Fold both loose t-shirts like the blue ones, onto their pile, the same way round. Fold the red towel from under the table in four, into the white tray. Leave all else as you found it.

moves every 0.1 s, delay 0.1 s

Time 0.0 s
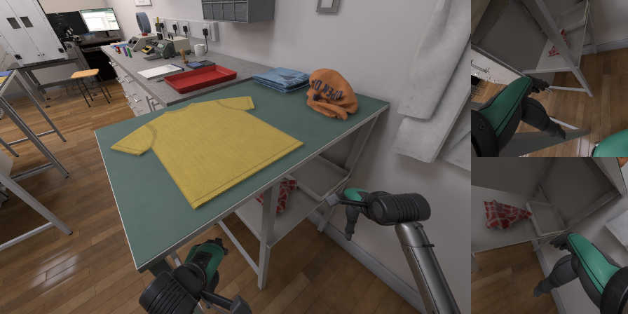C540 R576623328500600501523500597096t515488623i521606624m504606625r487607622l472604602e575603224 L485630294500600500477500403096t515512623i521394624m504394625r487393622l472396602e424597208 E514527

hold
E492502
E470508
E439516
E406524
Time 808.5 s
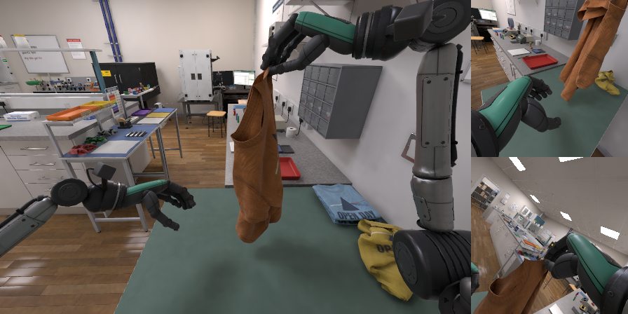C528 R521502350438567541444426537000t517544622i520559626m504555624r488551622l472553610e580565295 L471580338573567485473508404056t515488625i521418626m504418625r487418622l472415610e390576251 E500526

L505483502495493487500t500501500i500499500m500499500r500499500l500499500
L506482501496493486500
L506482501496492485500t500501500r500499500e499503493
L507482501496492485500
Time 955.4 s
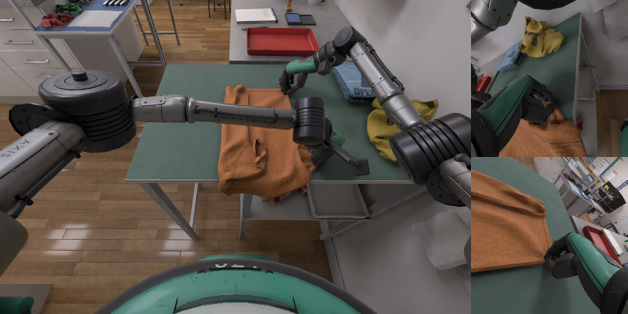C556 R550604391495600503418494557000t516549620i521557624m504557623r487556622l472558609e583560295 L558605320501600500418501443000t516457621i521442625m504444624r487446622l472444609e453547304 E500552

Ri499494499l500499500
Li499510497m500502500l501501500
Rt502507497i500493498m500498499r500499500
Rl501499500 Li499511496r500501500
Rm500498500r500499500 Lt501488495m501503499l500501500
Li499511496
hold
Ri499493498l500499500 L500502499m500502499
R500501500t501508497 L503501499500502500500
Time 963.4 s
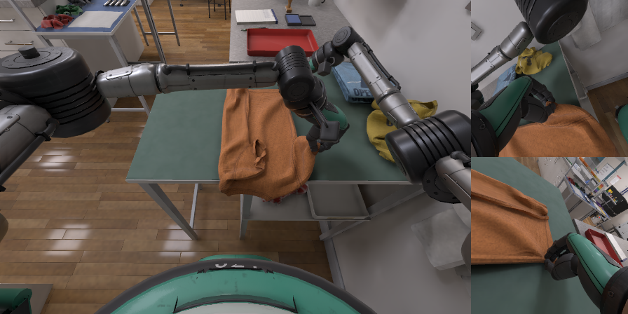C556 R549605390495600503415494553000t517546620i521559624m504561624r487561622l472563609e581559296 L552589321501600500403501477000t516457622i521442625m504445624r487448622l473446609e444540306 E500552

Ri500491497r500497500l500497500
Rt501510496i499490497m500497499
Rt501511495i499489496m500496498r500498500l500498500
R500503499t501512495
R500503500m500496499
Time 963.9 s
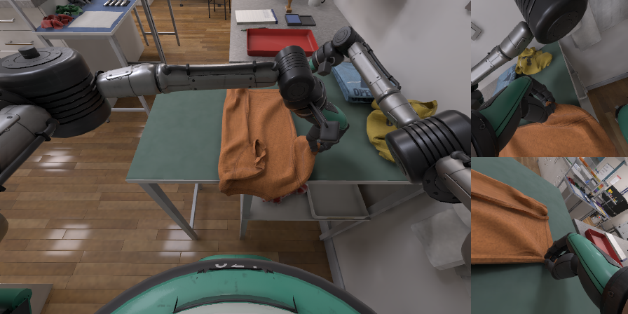C556 R549605390495600503415494553000t516546620i520559624m504558624r487556622l472558609e581559296 L552589321501600500403501477000t516457622i521442625m504445624r487448622l473446609e444540306 E500552

Ri500488496r500499500l500499500
hold
Rt501513495m500496499l500499500
Rt501513494r500499500
Ri499487496m500496499l500499500
Rt501514494r500498500l500499500
Rm501496498l500499500
Ri499487495m501495498l500498500
Rr500499500
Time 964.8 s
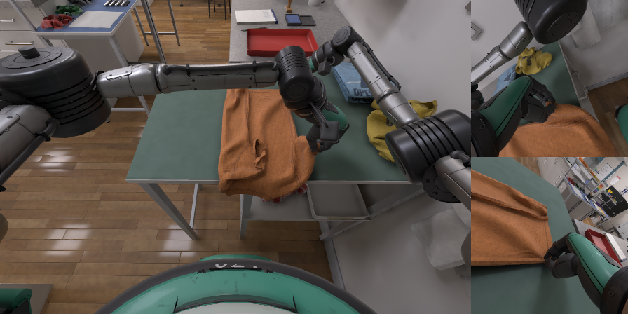C556 R549604391495600503415494553000t515548620i521558625m504556624r487553622l472556609e581559296 L552589321501600500403501477000t516457622i521442625m504445624r487448622l473446609e444540306 E500552

Rt502513494
hold
Rr500499500
R500501499 L495497500500501500500
R499498499500500500500i499486495 L489494499500503501500
R497496500 L486493499500503501500
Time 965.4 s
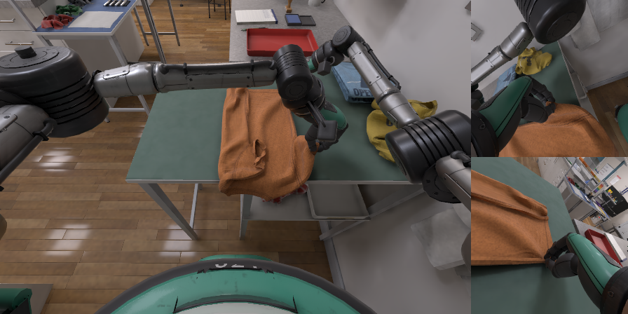C556 R549604390495600503415494553000t515548620i521558625m504556624r487552622l472554609e581559296 L550588320500600500402500479000t516457622i521442625m504445624r487448622l473446609e443540305 E500552

R496493500501500501500t503513494m500494498 L485494499500503500500
R494492500t503513494l500499500 L484496499500504500500
R493493500 L483497499500504500500
R491493500500500501500t503514493i500486494r500499500 L483497500500503500500
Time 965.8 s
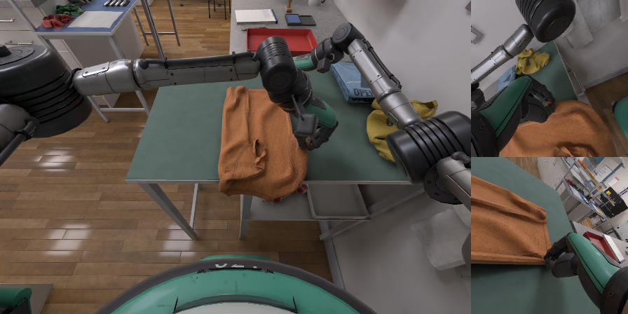C556 R547602390494600504415493553000t515549620i520557626m504556625r487552622l472554609e582560296 L544586320500600500401500484000t516457622i521442625m504445624r487448622l473446609e437539305 E500552

R491494500501500501500m501494497 L483497500500503500500
R490495500501500501500 L483498500500503500500
R489495500 L483499500499504500500
R488495500500500501500 L483499500499504501500
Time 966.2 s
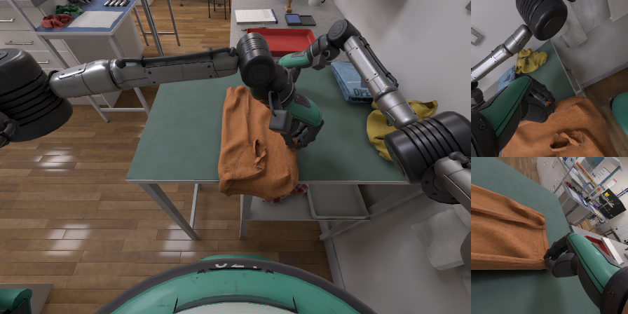C556 R542599390493600505416491553000t515549620i521557625m504554624r487551622l472553609e581560296 L536585320500600500401501489000t516457622i521442625m504445624r487448622l473446609e430540303 E500552

R488496500501500501500 L484500500500504500500
R487497500501500501500 L484501500500503500500e487497496
R486498500 L484501499500503500500e486498495
R487499500501500501500 L484501499500504500500
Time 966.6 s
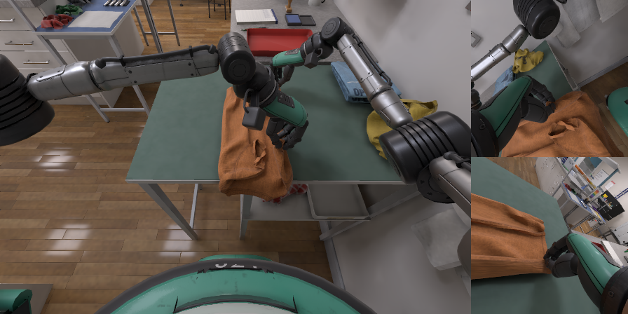C556 R537598391492599505416490553000t515549620i521557625m504554624r487551622l472553609e579560296 L529585320500600500400500494000t516457622i521442625m504445624r487448622l473446609e424540301 E500552

R488500500 L485503500500504500500
R488500500500500501500 L486504500500503501500
R488500500500500501500 L486504500499503501500
R489502500501500501500 L486505500499504500500
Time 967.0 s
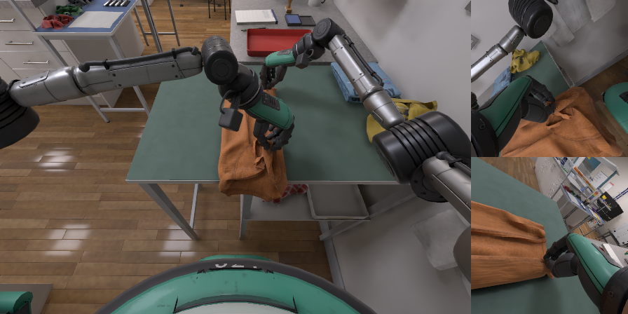C556 R531598391490599506416488553000t515549620i521557625m504554624r487551622l472553609e577561297 L522587320500600500400500499000t517457622i521442625m504445624r487448622l473446609e419541299 E500552

R489503500501500501500 L487505499500504500500
R491503500 L488506500500503500500
R492503500501500501500 L490506500500503500500
R495502500 L494504500
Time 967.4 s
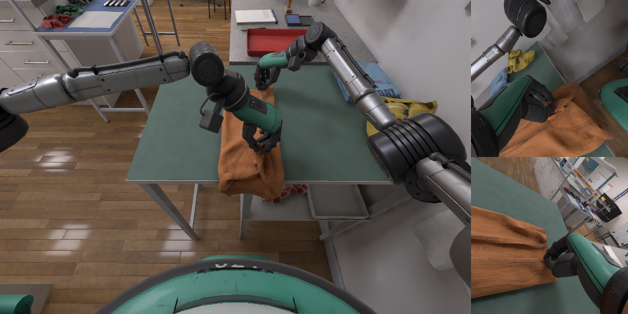C556 R526599391489599507416487553000t515549620i521557625m504554624r487551622l472553609e575562297 L516590320500600500400500505000t517457622i521442625m504446624r487448622l473446609e414543296 E500552

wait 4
R500500500
hold
hold
R498501500 L497502499500502500500
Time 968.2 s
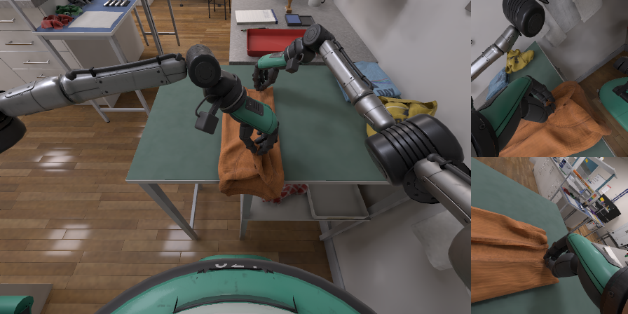C556 R526600391488599508416486553000t515549620i521557625m504554624r487551622l472553609e574562297 L516590320500600500400500506000t517457622i521442625m504446624r487448622l473446609e413543296 E500552

R496502500500500501500 L493505499500503500500
R495502500 L492506499500503500500
R495502500 L492505499500504500500
R495502500 L493505499500504500500
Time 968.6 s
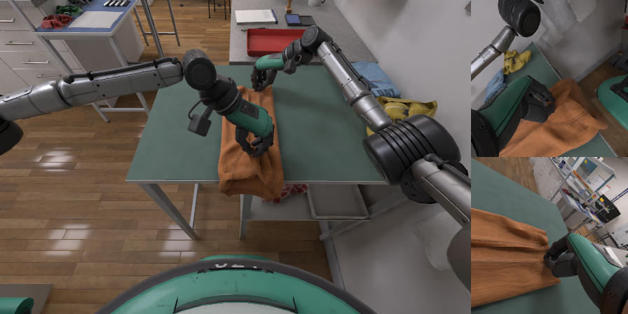C556 R524601391488599508416485553000t515549620i521557625m504554624r487551622l472553609e574562297 L513592320500600500401500510000t517457622i521442625m504446624r487448622l473446609e412544295 E500552

R494502500501500501500 L493506499500503500500
R494502500 L493508499500503500500
R494503500501500502500 L493509499500503500500
R494504500501500502500 L493510499500502500500
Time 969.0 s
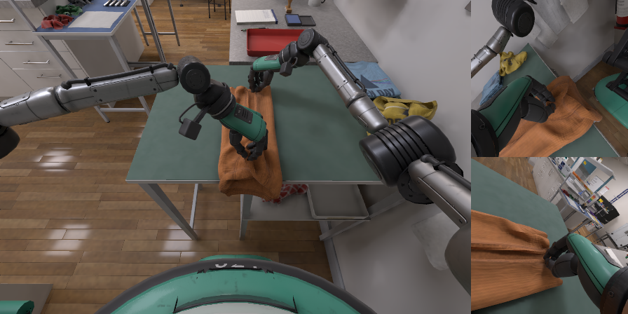C556 R522602391486599509416484553000t515549620i521557626m504554624r487551622l472553609e572563297 L510595319500600500401500515000t517457622i521442625m504446624r487448622l473446609e410545293 E500552

R495504500501500502500 L493510499500502500500
R497502500
L499501500
hold
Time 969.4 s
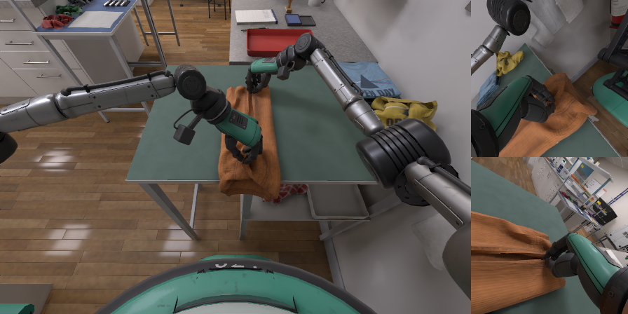C556 R520603392484598510417481552000t515549620i521557626m504554624r487551622l472553609e571564296 L508598319500600500402500517000t517457622i521442625m504446624r487448622l473446609e409547292 E500552

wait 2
R497499501 L497499500
R495498502t502508497i499489496m500497499r500501500l500501500 L495497500t500492497i500509497m500501500r500499500l500498500
R493496502t500493501i499499498m500505500r500507500l500506500 L494494500t499505501i500499499m500493501r500492500l500494500e495494499
R493492501t500488504i499501500m500504501 L493491501500499500500t498509502i500498500m500494501
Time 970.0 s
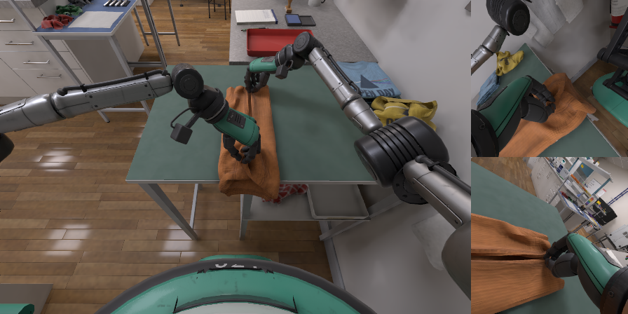C556 R519602392484598510417481552000t515549621i522557626m504554624r487552622l472554609e570563297 L507598319500600500401500517000t517457622i521442625m504445624r487447621l473445609e408547291 E500552

R497487499501501500500t500481504i500508501m500510501r500512500l500510500 L492485506500493498500t498516502i500491500m500489501r501492499l500491500
R500480497501503501500t500480503i500514501m500513501r500514500l500513500 L492479512500486496500t499519502i500486501m500487501r501491500l500489500
R501479495501503501500t500482501i500515500m500513500r500511499 L492477514499483496500i500487500m500488500r500487500l500490500
R502480494501503501500t500499500i500499500m500499500r500499500l500501500e513499497 L491479516499483496500t500501500i500499500m499500500r500496501l500496500
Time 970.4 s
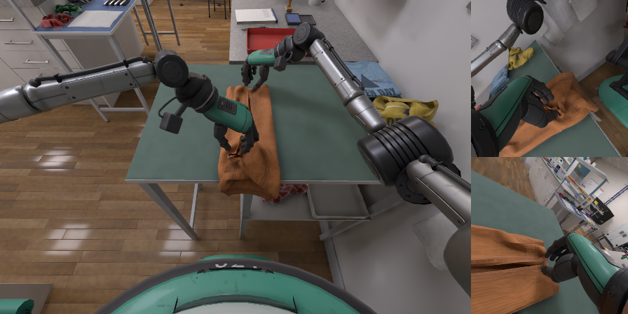C556 R517594391484598512419480555028t515526625i521569625m504569625r487568622l472569609e573563296 L503589323505600500400505500033t515477625i521429626m504429625r488433621l472431609e402543288 E500552

R509486493500504500500t500499500i501500500m499500500r500501500l500502500 L489486525501484496500t500501500i500499500m500499500r499495500l500494500
R517491492499505500500t500495500i500504500m500505500r500507500l500507500 L487494535501486496500t500504500i500496500m500496500r500494500l500492500
R521495492499505500500t500492500i500509500m500509500l500510500 L487499539501487496500
R521495493499504500500r500506500 L487498540502486497500
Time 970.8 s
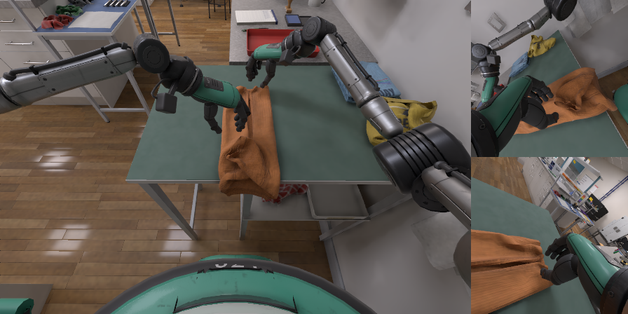C556 R522590389484598512422480560033t515523625i521571626m504571625r487572622l472573609e579564294 L498586335510599502402510480037t515479624i521427625m504427625r488426621l472424610e400542286 E500552

R521494492499504499500 L486497539502486497500e500497501
R521494491499504499500r500501500 L486498539501486497500e501497502
R521495491499504499500 L486498539501486497500e503499503
R521494492499505499500 L487497539502487497500e504500503
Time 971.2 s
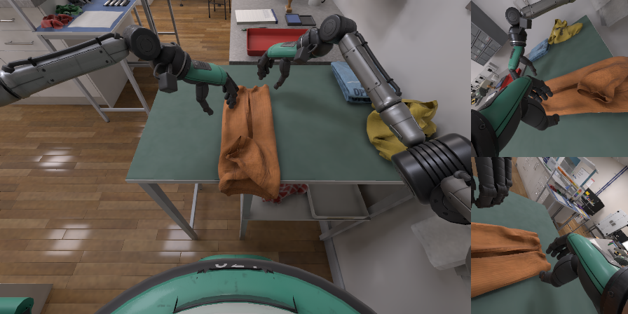C556 R532588385486598512426481565042t515519625i521575626m504576625r487576622l472578609e586566290 L492584353514599506409515460042t515481625i521425625m504425625r488424621l472423609e400541287 E500552

R521495492499505499500 L487497539502487497500e505500504
R520495492500504500500 L487498536502487497500e505501504
R512497495500502500500 L492499522502492498500e503501503
L498499507
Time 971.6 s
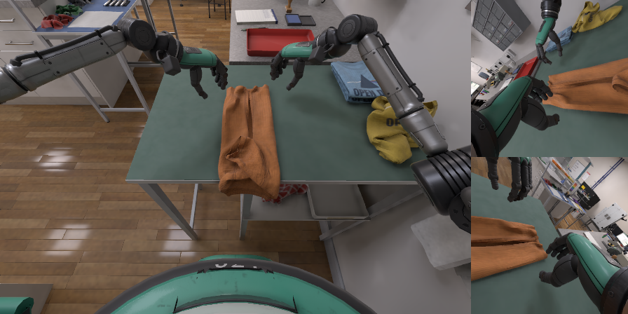C556 R541586382488598513430482569042t515519625i521575626m504576625r487576622l472578609e593567286 L487583369517598511419520445042t515481625i521425625m504425625r488424621l472423609e402542289 E500552

hold
hold
hold
hold
L500500499
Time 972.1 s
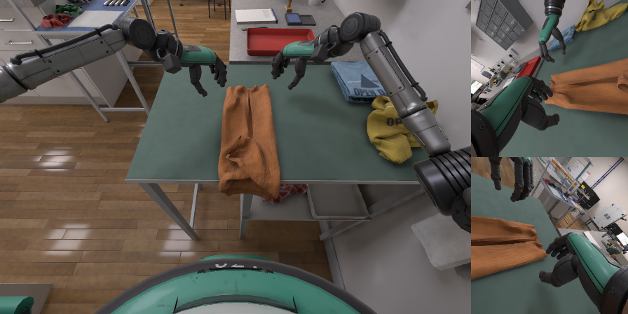C556 R541586381488598513430483570042t515519625i521575626m504576625r487576622l472578609e594567286 L487583369517598512420521444042t515481625i521425625m504425625r488424621l472423609e403541289 E500552

hold
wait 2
R495507507498497498500t500499500r500501500 L506508515498500502500t500501500m500499500l500499500
R489513514497493497500 L513516530497500505500
R486516517496491496500 L516520536496501506500
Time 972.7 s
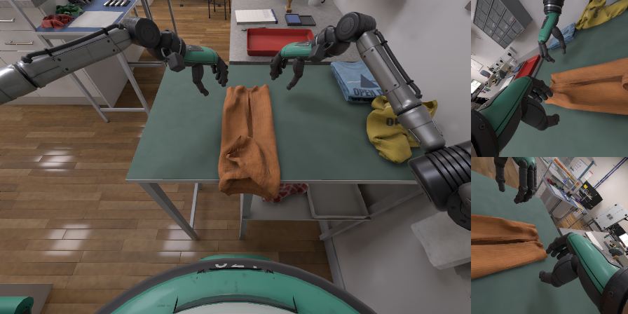C556 R539588384489599510428485567042t515518625i521575626m504576625r487576622l472578609e592566288 L488585374515598510419518444042t515482624i521425625m504424625r488424621l472422609e405542291 E500552

R487517517496492495500 L516520537496501506500
R487515516497492496500 L516519536497501506500
R488513514498492496500 L515516532498500505500
R492508508 L510510519499500503500
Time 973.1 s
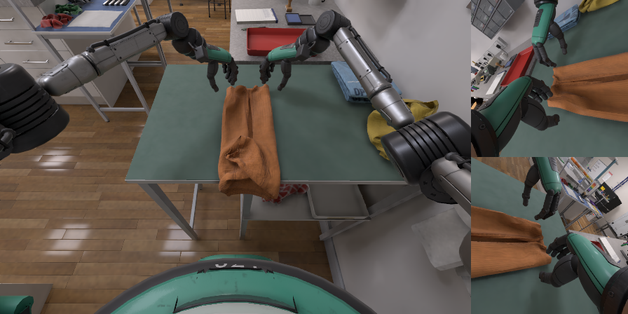C556 R533595390494600504419493558042t515518625i521575626m504576625r487577622l472578609e580560296 L494594389506600504417507444043t514482624i521425625m504424625r488424621l472422609e427544301 E500552

R497502502500499499500
hold
hold
hold
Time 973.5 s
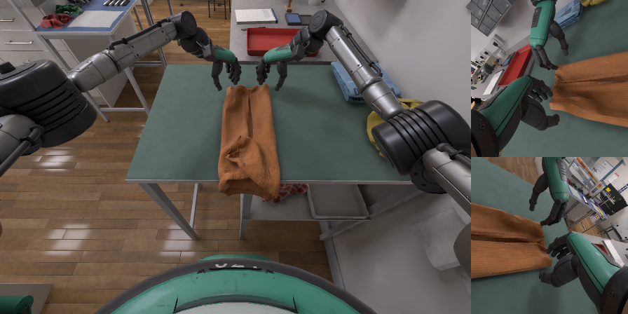C556 R532596392496600503417495556042t515518625i521575626m504576625r487577622l472578609e575557299 L496596392505600503417506444043t515482624i521425625m504424625r488424621l472422609e437544304 E500552

hold
hold
hold
L499500500
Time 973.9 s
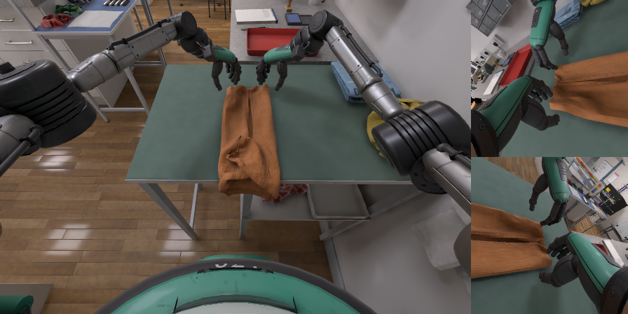C556 R532596392496600503417495556042t515518625i521575626m504576625r487577622l472578609e575557299 L496596392505600503417506444043t515482624i521425625m504424625r488424621l472422609e436544304 E500552

hold
hold
L501499500
R501503500 L501502500
R502508500 L500507499
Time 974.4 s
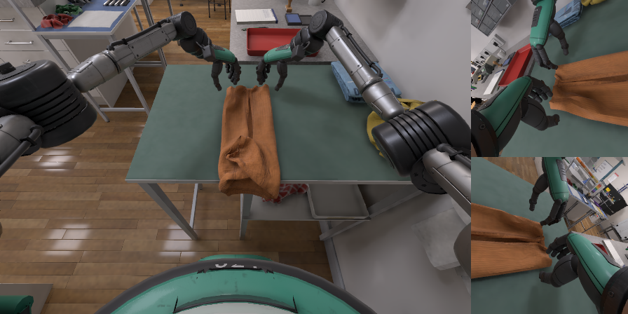C556 R532596392496600503417495556042t515518625i521575626m504576625r487577622l472578609e576557299 L496596392505600503417506444043t515482624i521425625m504424625r488424621l472422609e437544304 E500552

R502512499 L500512499
R501512499 L500513500
R502512500 L500513500
R502513500 L500513499
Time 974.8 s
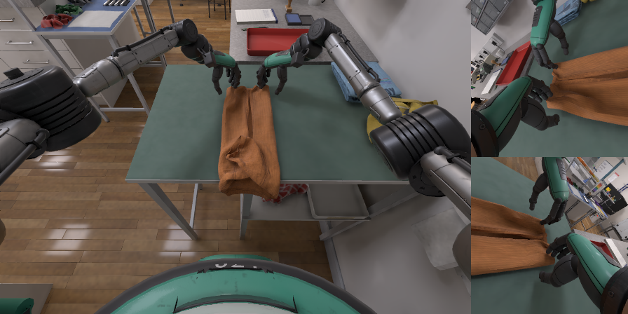C556 R533601392496600503417495556042t515518625i521575626m504576625r487577622l472578609e575559298 L496601392505600503417506444043t514482624i521425625m504424625r488424621l472422609e438546304 E500552

R501510499 L500509499
L500504500
hold
R501503500 Li500499500
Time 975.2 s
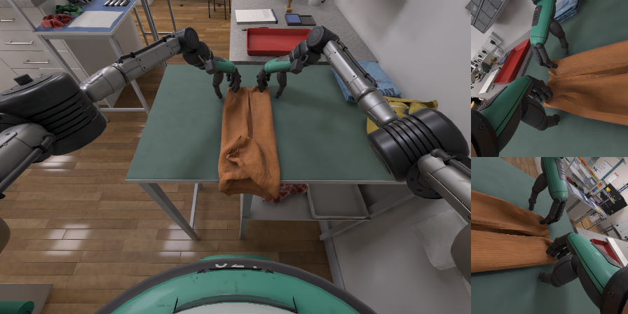C556 R533604392495600504417494556042t515518625i521575626m504575625r487577622l472578609e575560298 L496604392505600504417506444043t515482624i521425625m504424625r488424621l472422609e439548304 E500552

Ri500501500
L499502500499500501500
Rm500501500 Lm500500501
R500503500 L500502500
Rt500503499i500498499m500499500r500495500l500495500 Lt501498500i500501500r500504500l500504500
Rt500507499i500496499r500494500l500494500 Lt501493499i500503500m500501499r500505500l500506500
